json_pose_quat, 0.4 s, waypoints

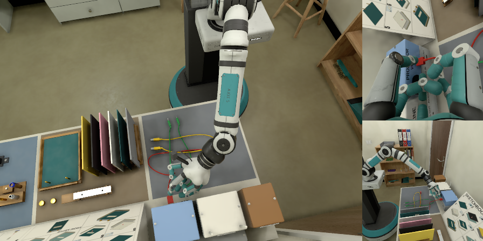R 761 -350 112, 40 -70 -59, -5 63 -78, 30, tips 0 -29 146, 26 -8 108, 12 16 147, -12 17 147, 20 6 93. Base. Camera 859 -324 927, -40 4 -91, 19 98 -4
{"arm": {"position": [0.761, -0.350, 0.112], "rotation": [0.175, -0.110, 0.884, -0.419], "gripper": 0.030, "thumb": [0.000, -0.029, 0.146], "index": [0.026, -0.008, 0.108], "middle": [0.012, 0.016, 0.147], "ring": [-0.012, 0.017, 0.147], "little": [0.020, 0.006, 0.093]}, "base": [0.000, 0.000, 0.000]}

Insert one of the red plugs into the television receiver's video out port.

{"arm": {"position": [0.763, -0.361, 0.116], "rotation": [0.206, -0.053, 0.953, -0.217], "index": [0.026, -0.008, 0.109]}}
